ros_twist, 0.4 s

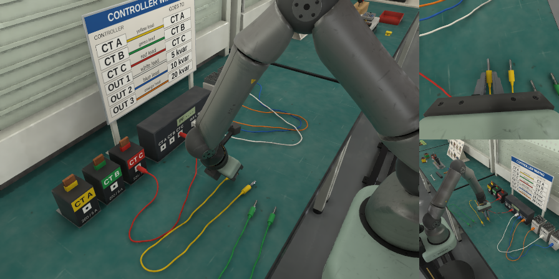R 459 8 35, -6 -53 -85, -99 11 0, 13. Base. Camera 139 584 684, 44 -65 -62, -83 -56 0

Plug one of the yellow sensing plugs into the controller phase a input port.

twist: {linear: {x: 0.056, y: 0.021, z: 0.097}, angular: {x: 0.00, y: 0.00, z: 0.94}}
gripper: {position: 0.000}
cmd_vel: {linear: {x: 0.000, y: 0.000}, angular: {z: 0.000}}
